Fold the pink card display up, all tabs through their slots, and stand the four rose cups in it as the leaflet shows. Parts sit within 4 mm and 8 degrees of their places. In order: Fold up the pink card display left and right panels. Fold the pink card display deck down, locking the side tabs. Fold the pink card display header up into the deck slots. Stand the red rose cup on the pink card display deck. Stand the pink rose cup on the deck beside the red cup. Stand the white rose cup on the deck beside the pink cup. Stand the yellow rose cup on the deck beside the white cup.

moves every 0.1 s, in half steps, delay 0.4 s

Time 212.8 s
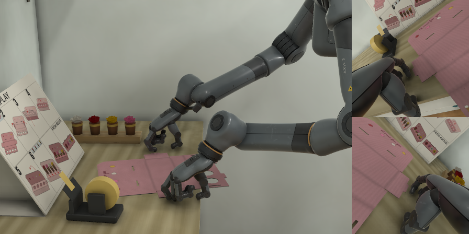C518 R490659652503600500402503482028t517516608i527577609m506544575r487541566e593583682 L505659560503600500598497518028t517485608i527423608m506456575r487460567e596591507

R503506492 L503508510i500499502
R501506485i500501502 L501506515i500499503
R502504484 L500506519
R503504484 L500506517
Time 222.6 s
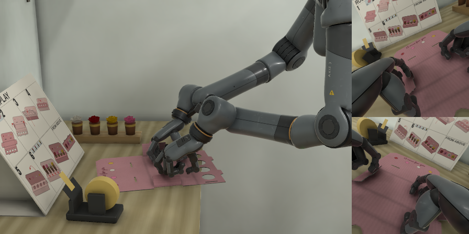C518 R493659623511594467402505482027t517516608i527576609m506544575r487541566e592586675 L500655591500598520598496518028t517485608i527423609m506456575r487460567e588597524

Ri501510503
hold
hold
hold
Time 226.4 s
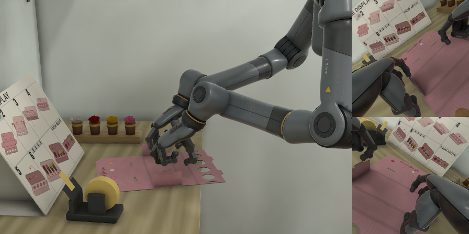C518 R493646629507598483402504483031t517515608i527583611m506544575r487541566e595584681 L497643583511599509598490485029t517485608i527423609m506456575r487460567e579593511

R493538538 L474502527514556490500
R499546508 L473500529514556490500
R501530498 L472502530516554491500
R500510500 L473508529516552491500
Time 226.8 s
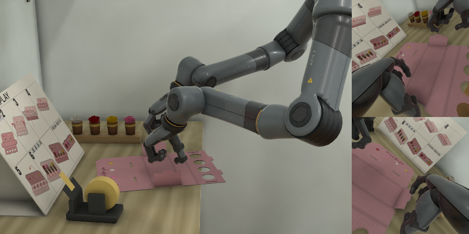C518 R489645650504600498402504483028t517515608i527577609m506544575r487541566e594580687 L492644590522597512583487445029t517485608i527423609m506456575r487460567e563586507

L478528526512544491500
L487550519508530494500
L495558509505516498500
L499558502
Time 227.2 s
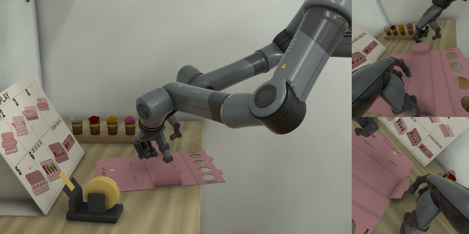C518 R489652653503600500402503483028t517515608i527577609m506544575r487541566e594581685 L486644596534594510553490416029t517485608i527423609m506456575r487460567e545580514

L500546500
L500534500
L499520497
R497502501501500498500
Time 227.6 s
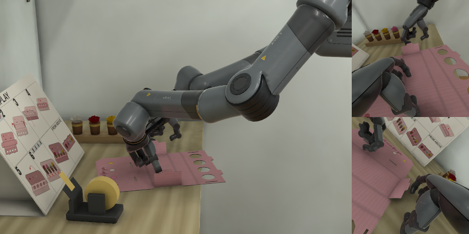C518 R489652653503600500402503483028t517515608i527577609m506544575r487541566e594582685 L484655599539592507534493406029t517485608i527423609m506456575r487460567e540579526

R496504501
Lt498500500
Li500498502
hold
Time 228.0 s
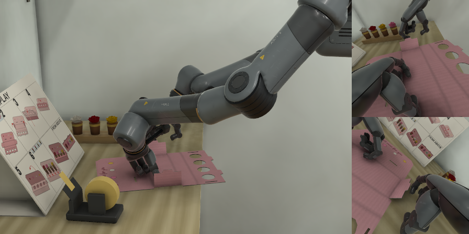C518 R489652652503600500402503483028t517515608i527577609m506544575r487541566e594581685 L483659600538592508534494406028t518485608i527424608m506456575r487460567e539579529

R495502502 Li500497502
R490504503 Lt497499500
hold
Lt496499500i500496503
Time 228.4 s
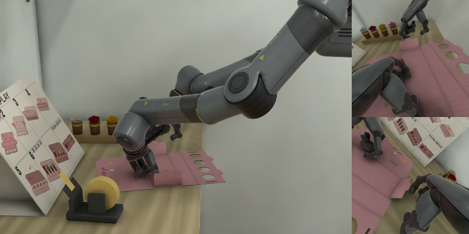C518 R489652652504600500402504483028t517515608i527577609m506544575r487541566e594582684 L483659600538592508534493406028t519485608i527424608m506456575r487460567e539579529

hold
hold
R496502492
R497500484500498500500 Lt495500500
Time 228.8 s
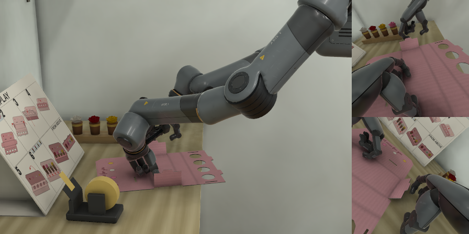C518 R489652653504600500402504483028t517515608i527577609m506544575r487541566e593581684 L483659600538592508535494406028t519484608i527424608m506456575r487460567e539580528

R499496478496498499500e497498503 Li500495504
R499494478492500497500 Lt495500501
R499494478490500499500
R500494475490500499500
R500498475492500497500 Li500493504
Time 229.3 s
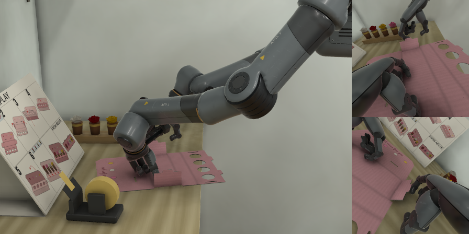C518 R489651650504600500402503482028t517515608i527577609m506544575r487541566e593581684 L483659600538592508535494406027t518484608i527424608m506456575r487460567e539580528

R500502475491500497500
R500506475490500499500
R500508475490500499500 L503520497i500492503
R501514473491500497500
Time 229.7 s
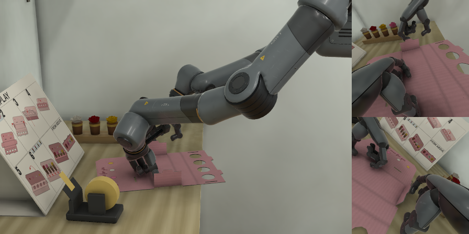C518 R490649645505600493402503482028t517515608i527577609m506544575r487541566e593582684 L483659600538592508535494407027t517484608i527425609m506456575r487460567e539580528

R502522471489500496500
R502528475490500499500 Li501491503
R500532481494500500500i500500501 Lt497501501
R500530487496500499500
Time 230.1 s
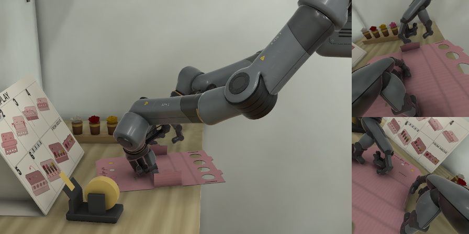C518 R491650639506599486402503482028t517515608i527577609m506544575r487541566e593583682 L483659600538592508535494407027t517484608i527424609m506456575r487460567e540580528

R498526495
R496516499 Lt497502501i501491503
hold
hold
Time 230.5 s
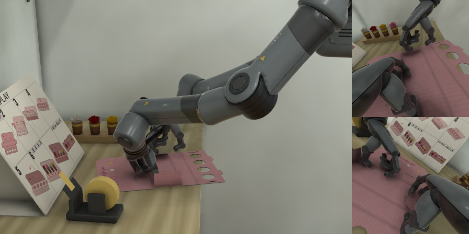C518 R492656633507598480402503482028t517515608i527577609m506544575r487541566e593585679 L483659600538592508535494407027t517484608i527424609m506456575r487460567e540580528

Li501490503
Ri500502501 Lt497503501
Li501490504
hold
Lt497503501
Ri500502501
